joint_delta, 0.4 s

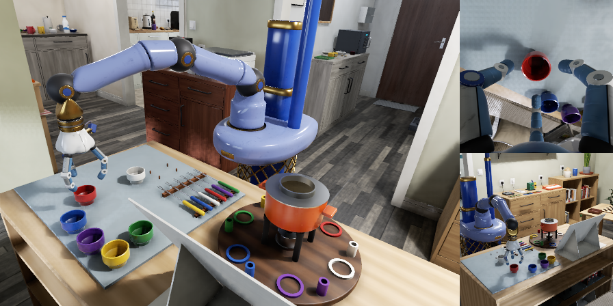R joints 8 64 -9 45 9 72 -108, 681 -122 89, -1 1 -100, -5 100 1, 75, tips 0 -46 147, 39 23 146, -39 23 147. Torso joints 462. Base. Camera 997 620 531, -72 -54 -44, -62 79 6

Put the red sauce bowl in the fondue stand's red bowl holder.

R500506502502499492498499i500500500m500500499
